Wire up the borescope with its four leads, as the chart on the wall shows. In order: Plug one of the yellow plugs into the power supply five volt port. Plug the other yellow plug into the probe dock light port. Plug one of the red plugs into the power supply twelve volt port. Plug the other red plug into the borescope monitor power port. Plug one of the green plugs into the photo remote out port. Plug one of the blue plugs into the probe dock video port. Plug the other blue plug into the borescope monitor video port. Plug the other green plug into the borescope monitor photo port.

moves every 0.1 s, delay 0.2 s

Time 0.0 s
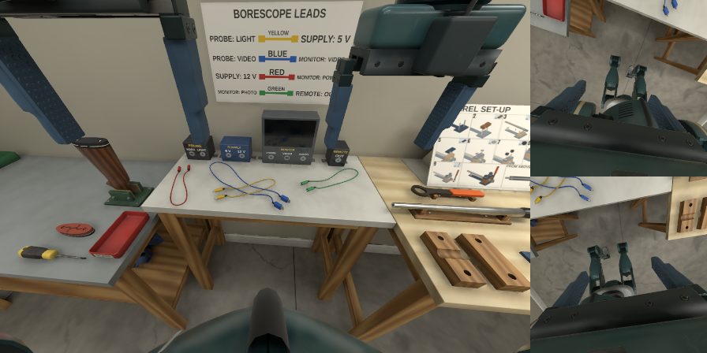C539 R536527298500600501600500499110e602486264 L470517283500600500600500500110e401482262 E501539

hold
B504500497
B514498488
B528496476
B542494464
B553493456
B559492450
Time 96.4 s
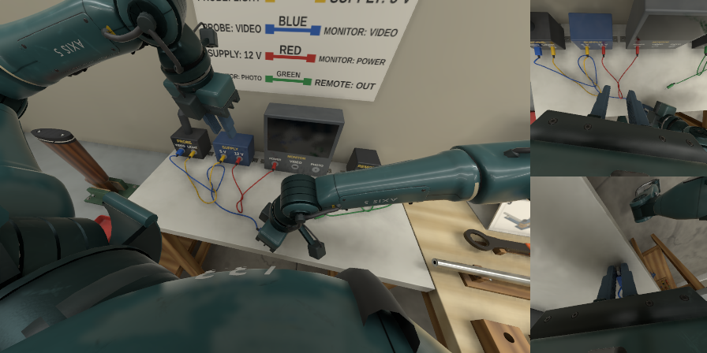C546 R503609299479597514444500417011e583528277 L478552332515594531590500456030e398521310 E526546

R503473503506486497500
R504476504508479496500
R505478505510475496500
R506479506511474497500
R507481508512474498500
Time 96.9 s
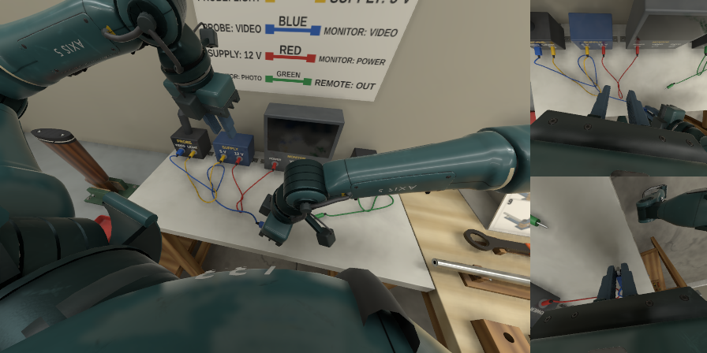C546 R504598300479596519465510407011e586520275 L478552332515594531590500456030e398521310 E526546

R508482509512475499500
R510484511511474500500
R511486512511474501500
R512488513511474502500e524503485
R513490513512474503500e525507484 L502501500
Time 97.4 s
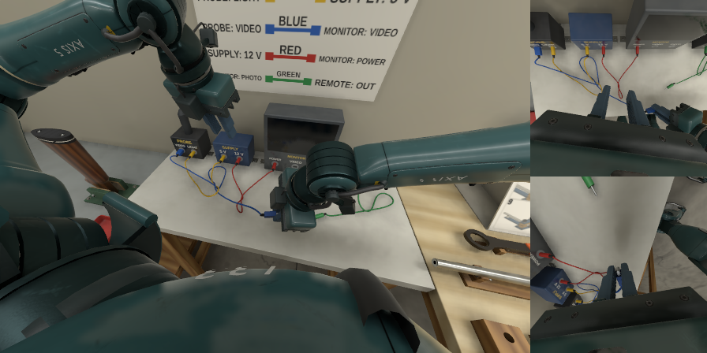C546 R508589305472592527507530405011e593517270 L478552332515594531590500456030e398521310 E526546

R514492515511474504500e526514484 L510505498499499497500
R515494515510474506500e524521485 L522510496498498494503
R515496516510474507500e522528486 L535517493496495487500
R515498516510474507500 L546522492494493481504
R515500515509474507500 L550525491493491477500
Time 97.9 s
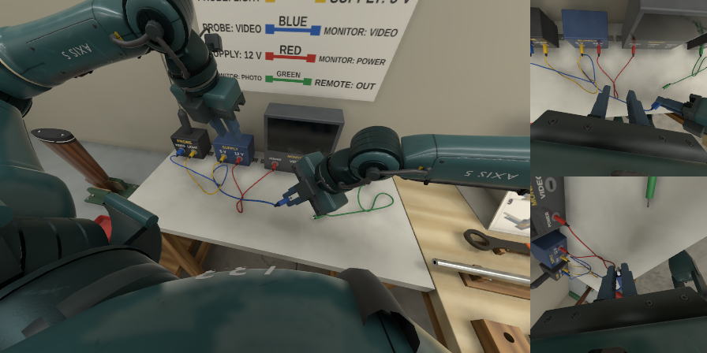C546 R516583313450583526548551429011e608526261 L484555331521593530591493458033e401521313 E526546

R515500516508474508500 L551526491494491476500
R515501516507474509500 L551527491495491475500
R514502515506474510500 L550527490496491475500
R513503514505476510500 L545526490496492478500e520517516
R513503513504479509500 L538524491497494483503e522517516
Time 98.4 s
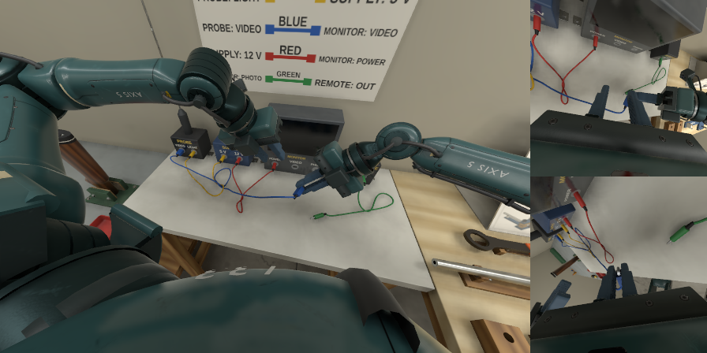C546 R524583321430571508564568464011e610545259 L511569327553581527585453476034e408527320 E526546

R512503512503485506500 L527519494499496489500e521514512
R509503510502491503500 L517514496
R505501506501496501500 L508506499
L502501500
hold
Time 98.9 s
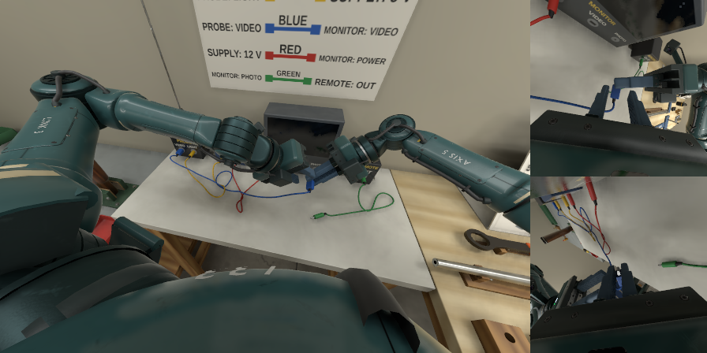C546 R529584327422562491563577486011e604551263 L525578324566569530575436484034e417532326 E526546

hold
hold
hold
L502503500
L504507499
L507509499
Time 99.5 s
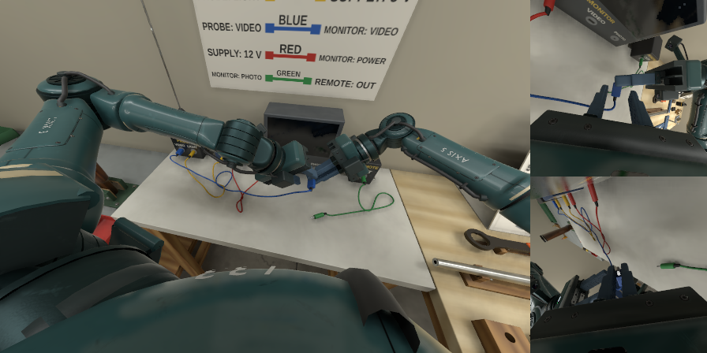C546 R530584328422562491563577487011e604551264 L526579324566569530575435484037e418533326 E526546

L508510499
L508510498
L507509498
L504506499
L502502500
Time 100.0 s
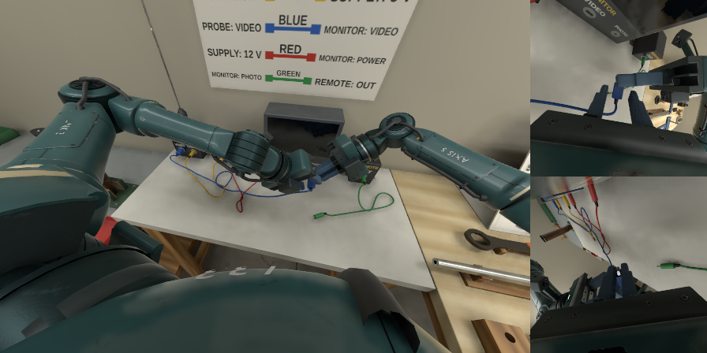C546 R530584328422562491563577487011e604551264 L530584323566569530575435484037e423536329 E526546

hold
hold
L500500500499500500463
hold
hold
hold
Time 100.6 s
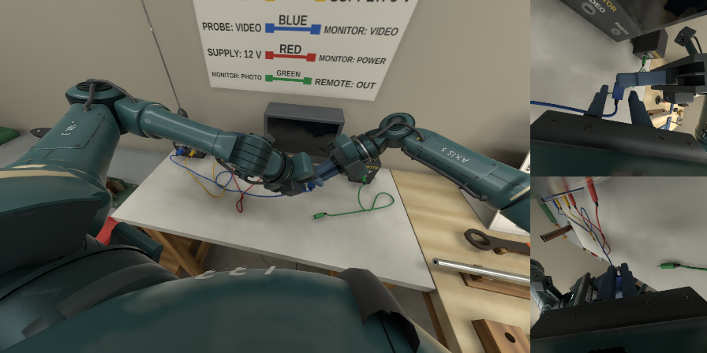C546 R530584328422562491563577487011e604551264 L531584323566569530575435484033e424537329 E526546

hold
hold
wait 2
R500500500500500500515
hold
hold
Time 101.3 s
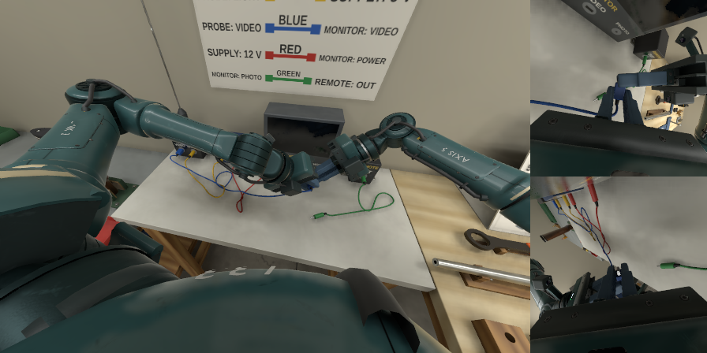C546 R530584328422562491563577487011e604550264 L530585323566569530575435485017e424537329 E526546

hold
hold
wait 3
R510494499
R521486497
R534478489501503496500
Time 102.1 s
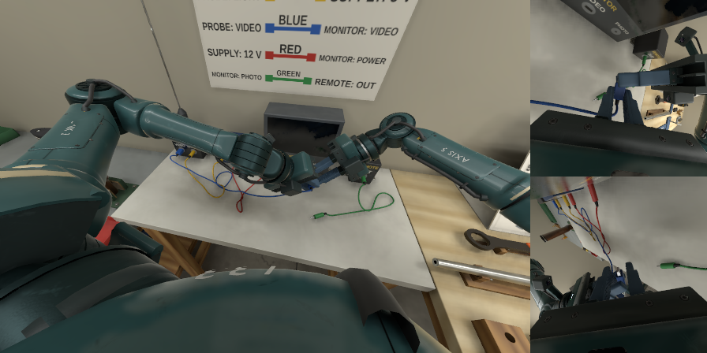C546 R530584328422562490563577487026e604550264 L531584323566569530575435484017e424537329 E526546

R542476480502507490500e533474470 L499500501501500501500
R545476474503511485500e537468460 L493500506501500504500
R544478470504512482500e534467457 L487500513502500509500
R544479467504513480500e528467454 L482504521504500516500
R544480465505513479500 L481508525505500522500
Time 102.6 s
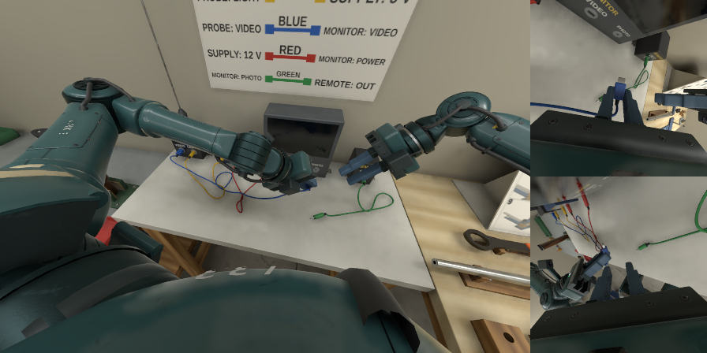C546 R552572317435576504574564480026e620538247 L528585326562573531578440483017e422535328 E526546

R543481463505512478500 L485515525505500525500
R542482462504511478503 L491521524506499525500
R542483462504510478500 L497524523506499524500
R542484461504509478500 L501524523505499523500
R541484460504508478500 L503521523504500518500
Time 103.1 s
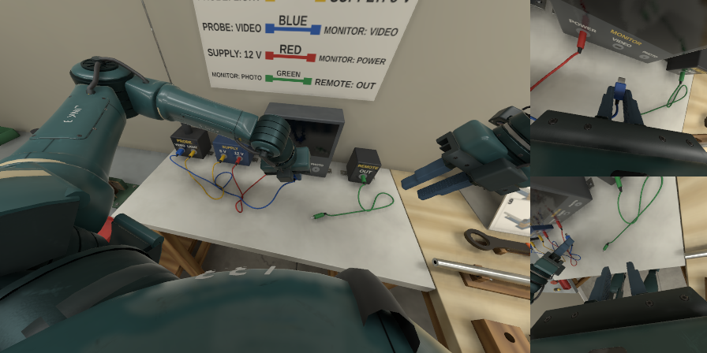C546 R575561297473593523588534467029e629525222 L521593338527589538596480480017e435528332 E526546

R540484460503507478500e502492460 L504517523503500512500e527500503
R537485463503506480500e500495463 L503512520e514500501
R532487467502504483500 L502507514
R524491476500503490500 L501503507
R515495485499501496500 L501501503
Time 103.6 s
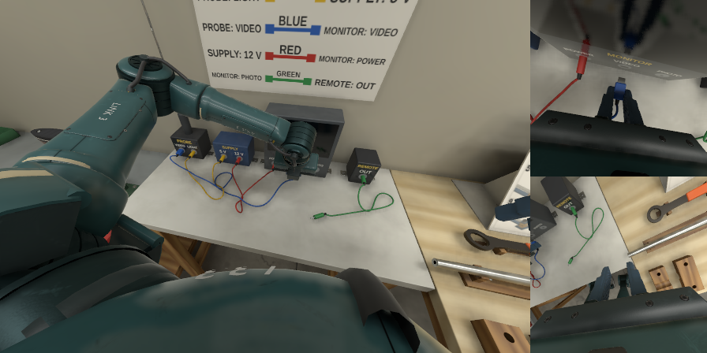C546 R593554279508595531590507457029e630523204 L523602349509590542598500480017e447528334 E526546

R508498493
R502499498500500499500
hold
R500500500
hold
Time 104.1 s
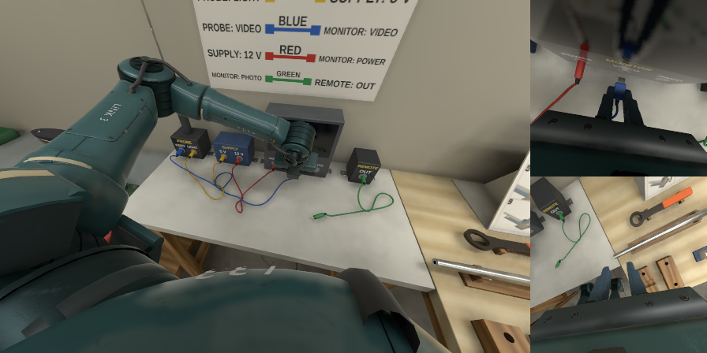C546 R599552273515594531590501456029e630524196 L523602350509590542598499480017e447529334 E526546

L501500501
L502501504
L502501505
L501500505
L501500505
L501500506
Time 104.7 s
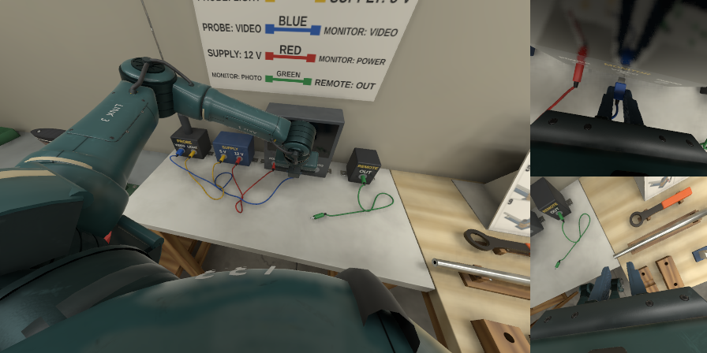C546 R599552273515594531590500456029e630524196 L524602351509590542598499480017e448529334 E526546

L502500506
L502499506
L502499507
L502499509
L502499510
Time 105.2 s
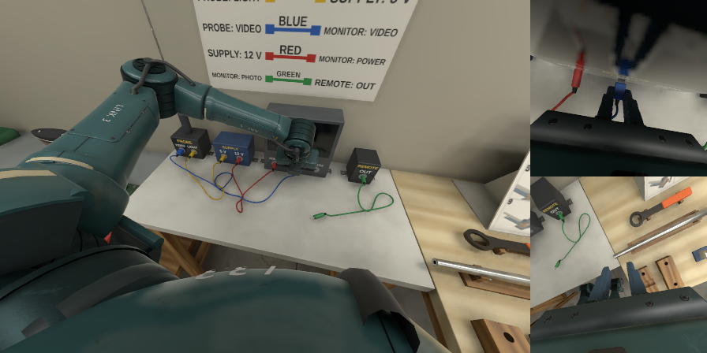C546 R599552273515594531590500456029e630524196 L524603354509591541598499479017e448529334 E526546

L500500500501500500500
hold
hold
hold
hold
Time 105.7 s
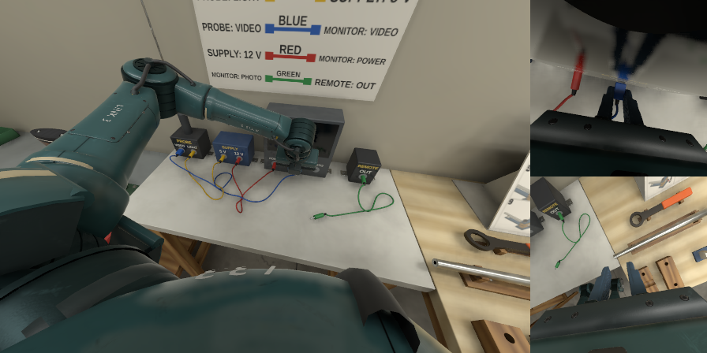C546 R599552273515594531590500456029e630524196 L524603354509591541598500480017e448529334 E526546

hold
L500499502501500500500
L501499506
L502499510
L502499512
L502499510
hold
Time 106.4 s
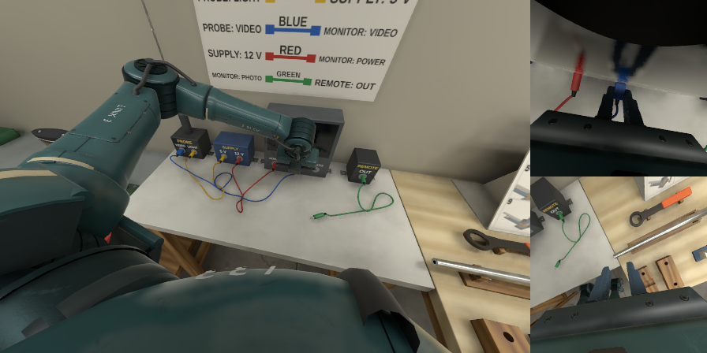C546 R599552273515594531590500456029e630524196 L525603355509591541598500479017e449530334 E526546

L500499505502500499500
L499499500
L499499499
hold
hold
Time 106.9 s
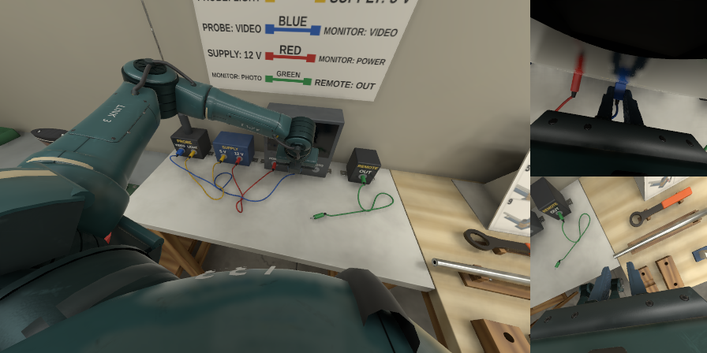C546 R599552273515594531590500456029e630524196 L524602355509591541598500479017e448529334 E526546

L500499499500500500516
hold
hold
hold
hold
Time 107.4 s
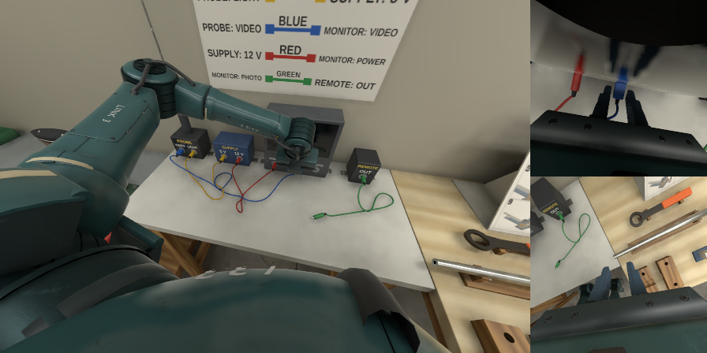C546 R599552273515594531590500456029e630524196 L524602355509591541598500479033e448529334 E526546

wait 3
L499491493
L499482485500498500500
L501478481500490500500
L503482480500481500497
L504487482500476500500
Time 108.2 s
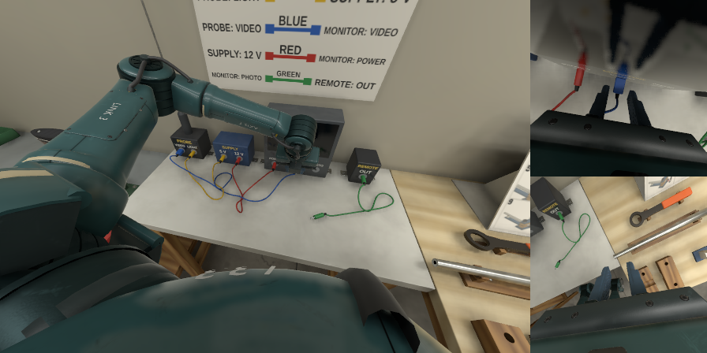C546 R599552273515594531590500456029e630524196 L524597351508590542598499482033e449526333 E526546

L505491485500474500500
L505494486500474500500
L506496486500474500500
L506497485500474500500
L506498485500473500500
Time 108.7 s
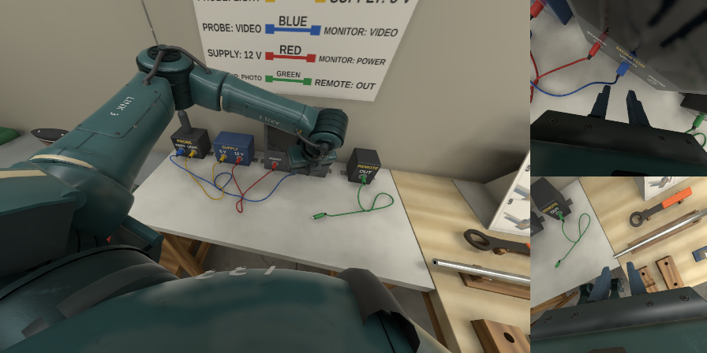C546 R599552273515594531590500456029e630524196 L526592343491590542598499522030e460525333 E526546

L506499485500473500500e526499494
L507500484500474500500e524501494
L507500484500474500500
L507501484499473499500e521499493
L507501484500473499500e519494492
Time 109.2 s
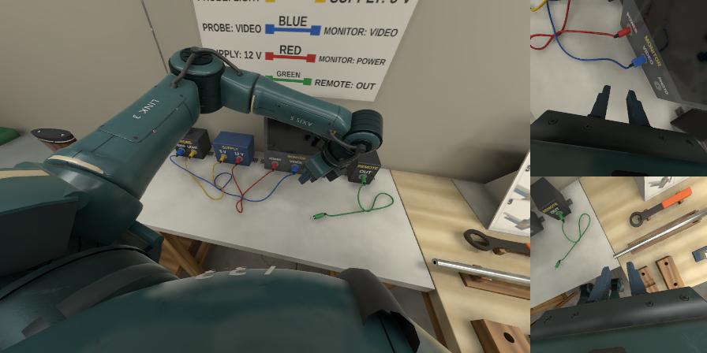C546 R599552273515594531590500456029e630524196 L530591334472590533576499565030e473525330 E526546

L507502485500474500500e517499493
L507504484500474500500e515503494
L507504485500474499500e515497493
L507505485500474499500e512498494
L507506485500473500500
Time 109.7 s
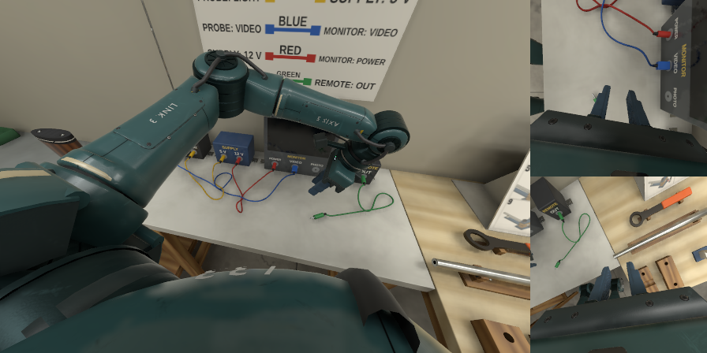C546 R599552273515594531590500456029e630524196 L533592326460590516536499593030e483525327 E526546

L507509486499473500500
L506510488500474499500
L505513489500477499500
L505517490500481499500
L503518493500488500500
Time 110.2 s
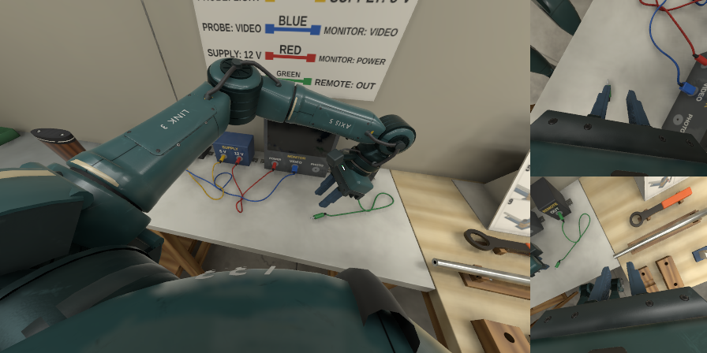C546 R599552273515594531590500456029e630524196 L537595318458591495487499599030e488528325 E526546

L502516496
L501509499
hold
hold
hold
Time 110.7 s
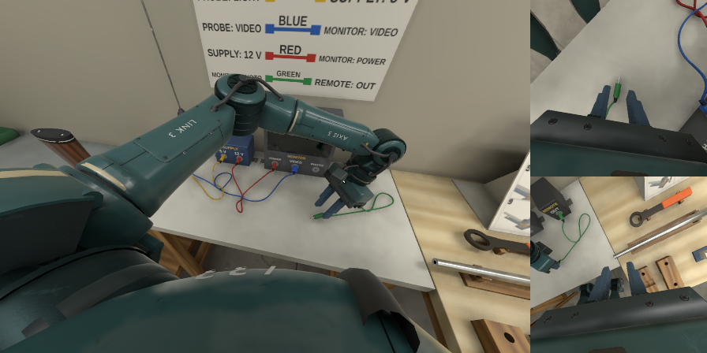C546 R599552273515594531590500456029e630524196 L539603315460591488469499595030e489533324 E526546

L499502499499499500500
L498504498499497500500
L498505499
L499506500
L500506500
L500506500
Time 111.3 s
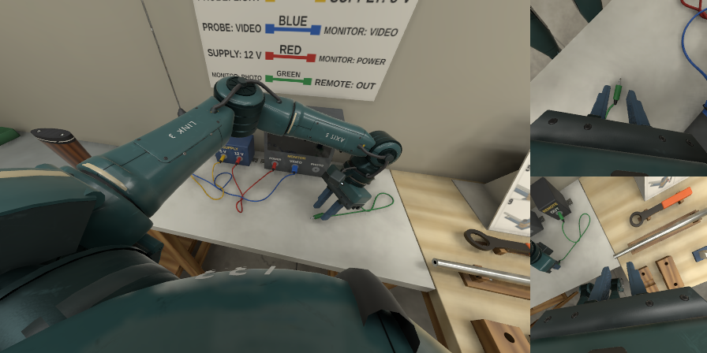C546 R599552273515594531590500456029e630524196 L538605315460591486467500594030e488534325 E526546

L500506500
L500506500
L500506500
L500505500
L500505500
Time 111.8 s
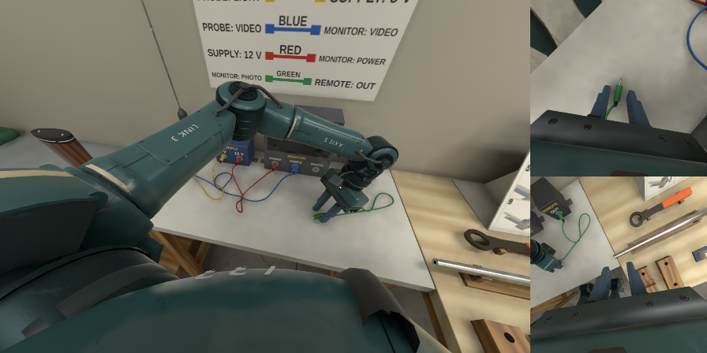C546 R599552273515594531590500456029e630524196 L538608315460591486467500594030e489536325 E526546

L500500500
hold
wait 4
L500500500500500500470
hold
hold
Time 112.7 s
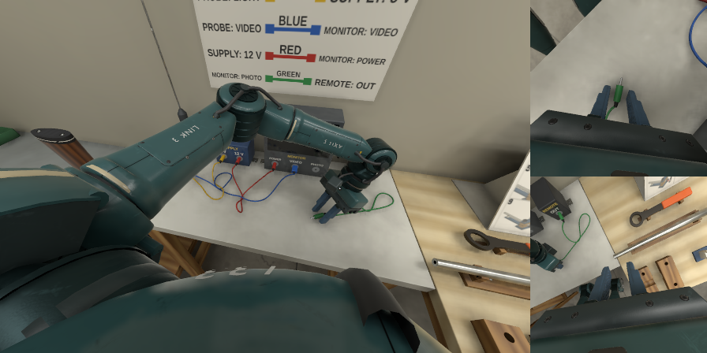C546 R599552273515594531590500456029e630524196 L538609315460591486467500594030e489536325 E526546

hold
hold
hold
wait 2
L500488502500503500500
L500477503500507500500
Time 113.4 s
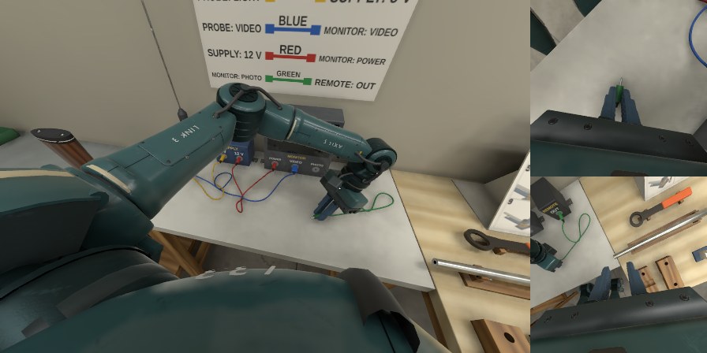C546 R599552273515594531590500456029e630524196 L538609315460591486467500594011e489536325 E526546

L500473504500514500500
L500477504500522500500
L500479504500526500500
L500480504500527500500
L499480505500527501500
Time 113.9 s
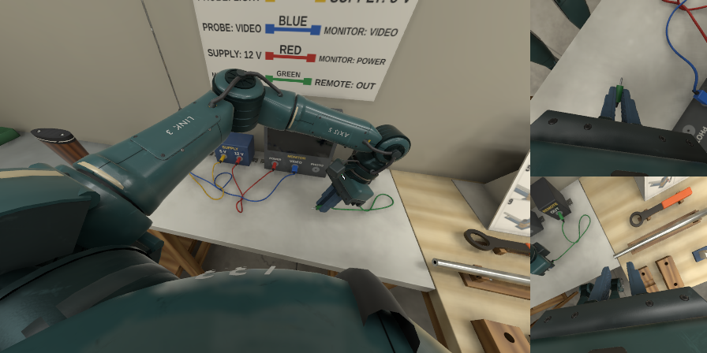C546 R599552273515594531590500456029e630524196 L538598316458591496492500600011e489529324 E526546

L499480505500527501500
L500480506500527500500
L500481508501527500500
L499483510500527500500
L498487512500527500500
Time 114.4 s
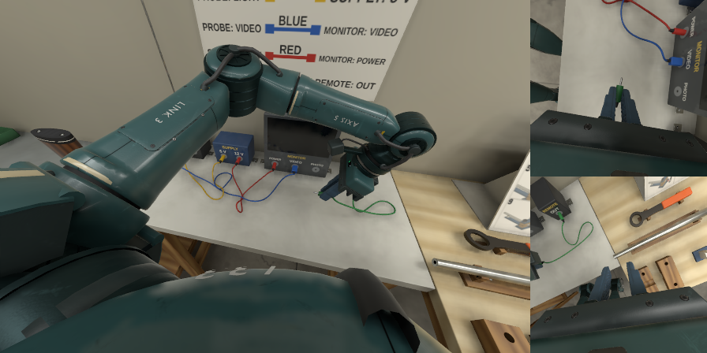C546 R599552273515594531590500456029e630524196 L538587319462591517541500591011e487521324 E526546

L498495516500526500500
L498503518500526501500
L499510517500527501500
L500514515500527500500
L501516513500527499500
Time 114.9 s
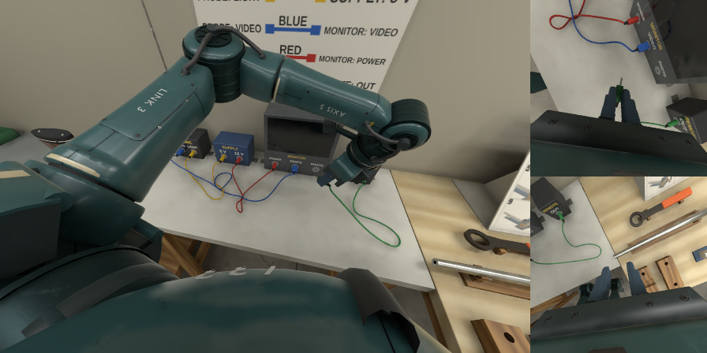C546 R599552273515594531590500456029e630524196 L537584326473591532576500565011e481518326 E526546

L502516512500527500500
L502516512500527500500
L503516512500527500500
L503516513500527500500e483503505
L503514514500525500500
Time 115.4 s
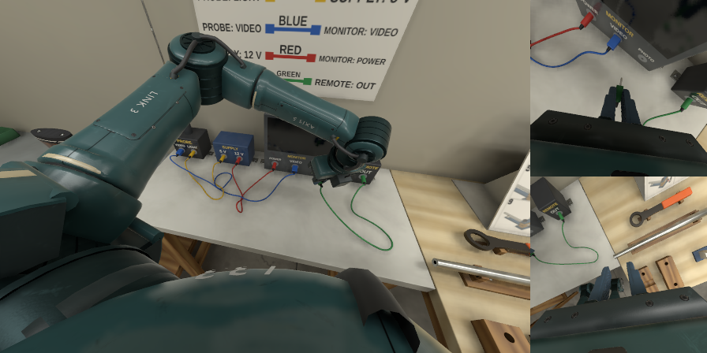C546 R599552273515594531590501456029e630524196 L538592334492591541598500520011e473520329 E526546

L503514517500519500500
L504515520500513500500
L504512519500507499500
L503507514
L502503508
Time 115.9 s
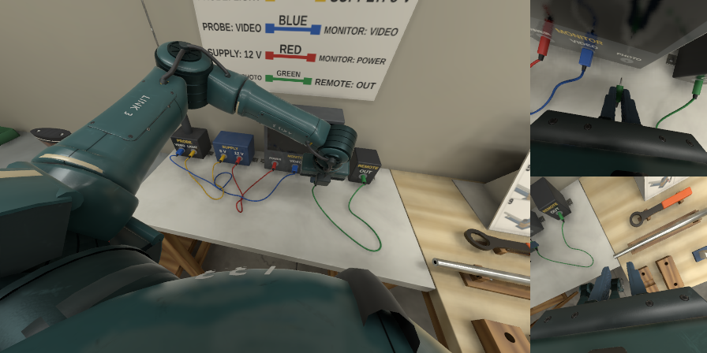C546 R599552273515594531590500456029e630524196 L539600342508591541598500481011e466524332 E526546

L501501503
hold
hold
L500500501
L501499503
L502499505
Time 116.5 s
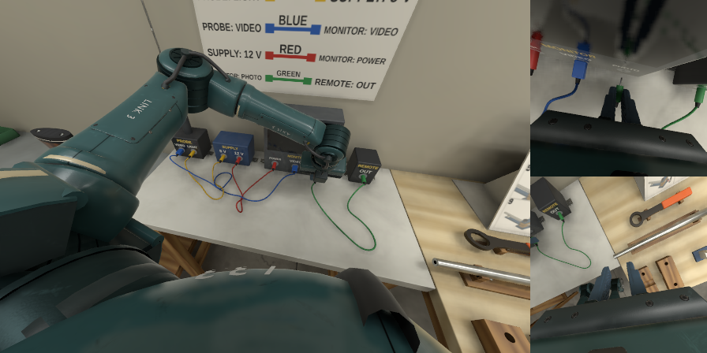C546 R599552273515594531590500456029e630524196 L540602346509591541598499479011e466525332 E526546

L502499505
L501500505
L501500505
L501500506
L501500506
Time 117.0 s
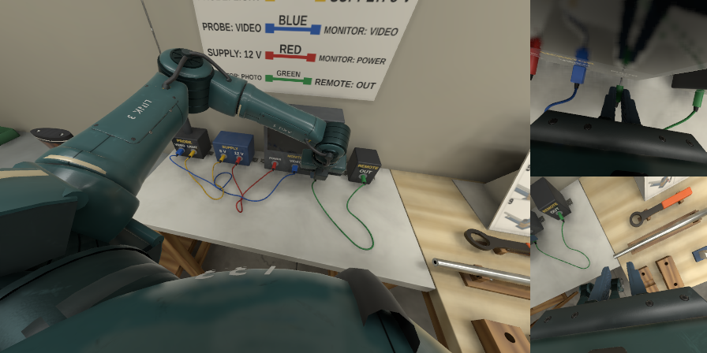C546 R599552273515594531590500456029e630524196 L541601348509591541598499479011e466526332 E526546

L501500506
L501500507501500500500
L502500508
L502500508
L502500510
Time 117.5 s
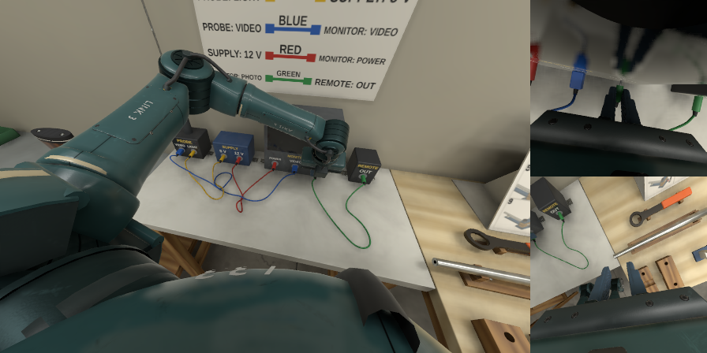C546 R599552273515594531590500456029e630524196 L541602351509591541598499479011e466526332 E526546

L500500500501500500500
hold
hold
hold
hold
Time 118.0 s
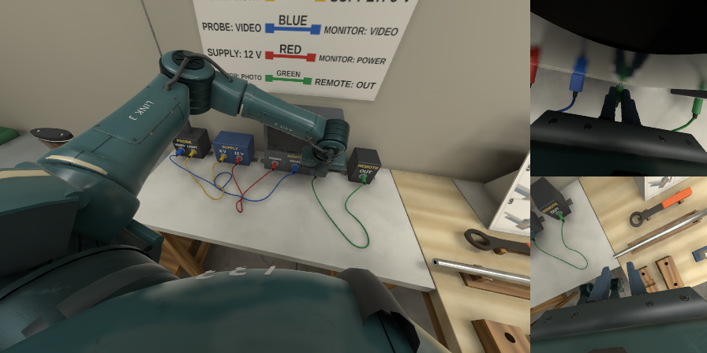C546 R599552273515594531590500456029e630524196 L541602351509591541598500479011e466526332 E526546

hold
L501500504
L501500507
L502500511
L503500514
hold
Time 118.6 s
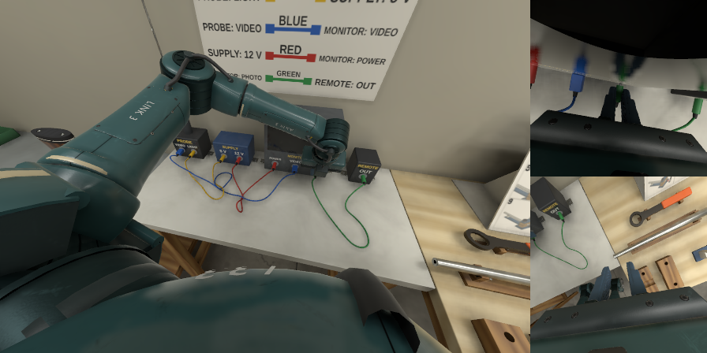C546 R599552273515594531590500456029e630524197 L542602352509591540598500479011e467526332 E526546

hold
L500500504
L499500499
L499500498502500499500
hold
